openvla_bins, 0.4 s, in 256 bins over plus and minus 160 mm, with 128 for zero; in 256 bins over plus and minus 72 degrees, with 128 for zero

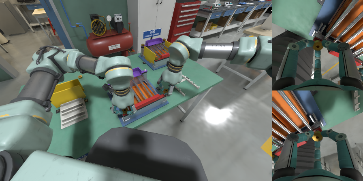R 167 2 552, -1 65 76, 85 40 -34, 22, tips 0 -19 146, 17 9 145, -17 9 145. L -52 95 477, 0 64 77, 3 -77 64, 22, tips 0 20 145, 17 -9 144, -16 -8 144. Base. Camera 1334, 0 -66 -75

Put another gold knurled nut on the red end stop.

128 133 133 128 128 128 13 128 128 128 128 128 128 128 128 128 128 132 132 128 128 128 13 128 128 128 128 128 128 128 128 128 128 128 128
